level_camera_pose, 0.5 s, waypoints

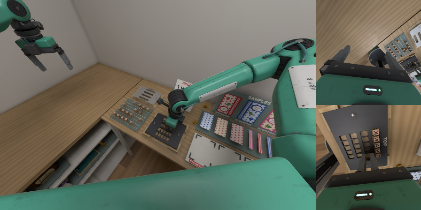R 81 512 281, 1 100 0, 49 0 87, 13. L -478 263 458, 0 100 0, 99 0 12, 110. Camera 561, 0 76 65, 100 0 0
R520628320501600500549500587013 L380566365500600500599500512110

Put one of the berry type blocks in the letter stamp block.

R520631320500600500549500587009
